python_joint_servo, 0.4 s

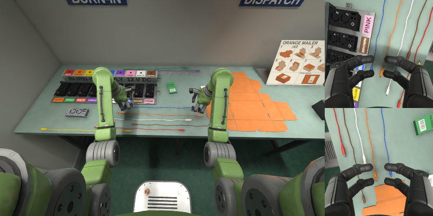R joints 5 7 36 81 83 -158 78, 551 -180 99, 14 21 -97, 98 -14 11, 22, tips 18 -19 130, 18 19 131, -18 19 131, -18 -19 131. L joints 8 -1 53 68 67 -140 62, 564 209 99, 20 -20 -96, -97 -19 -16, 20, tips 18 18 130, 18 -18 130, -18 -18 130, -18 18 130. Torso joints 680. Base. Camera 106 2 715, 57 1 -82, 2 -100 0
right.servo_j([0.081, 0.126, 0.631, 1.413, 1.447, -2.756, 1.369])
right.gripper.move(0.022)
right.move_thumb(0.018, -0.019, 0.130)
right.move_index(0.018, 0.019, 0.131)
right.move_middle(-0.018, 0.019, 0.131)
right.move_ring(-0.018, -0.019, 0.131)
left.servo_j([0.140, -0.016, 0.923, 1.180, 1.177, -2.441, 1.077])
left.gripper.move(0.020)
left.move_thumb(0.018, 0.018, 0.130)
left.move_index(0.018, -0.018, 0.130)
left.move_middle(-0.018, -0.018, 0.130)
left.move_ring(-0.018, 0.018, 0.130)
torso.move(0.680)
base.move(0.000, 0.000, 0.000)

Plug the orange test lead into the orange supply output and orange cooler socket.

right.servo_j([-0.012, 0.224, 0.394, 1.417, 1.205, -2.753, 1.102])
right.move_index(0.018, 0.019, 0.130)
right.move_middle(-0.018, 0.019, 0.130)
right.move_ring(-0.018, -0.019, 0.130)
left.servo_j([0.095, 0.051, 0.737, 1.178, 0.931, -2.402, 0.807])
left.move_thumb(0.018, 0.018, 0.131)
left.move_index(0.018, -0.017, 0.131)
left.move_middle(-0.018, -0.017, 0.131)
left.move_ring(-0.018, 0.017, 0.131)
base.move(0.000, 0.000, -0.001)
